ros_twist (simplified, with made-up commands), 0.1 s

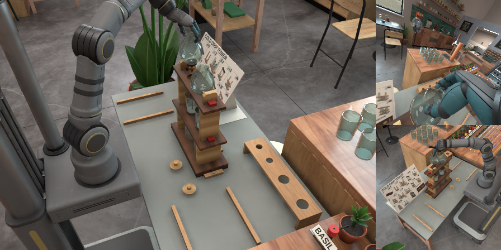R 474 225 499, 30 17 -94, 49 -87 0, 40, tips 13 12 105, 17 64 105, 3 64 105. Base. Camera 116 -734 1011, 24 70 -67, 94 -35 -3

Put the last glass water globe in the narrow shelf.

twist: {linear: {x: 0.007, y: -0.001, z: -0.016}, angular: {x: 0.00, y: 0.00, z: 0.00}}
gripper: {position: 0.025}
thumb: {thumb_x: 0.000, thumb_y: 0.000, thumb_z: 0.000}
index: {index_x: 0.000, index_y: 0.000, index_z: 0.000}
middle: {middle_x: 0.000, middle_y: 0.000, middle_z: 0.000}
cmd_vel: {linear: {x: 0.000, y: 0.000}, angular: {z: 0.00}}
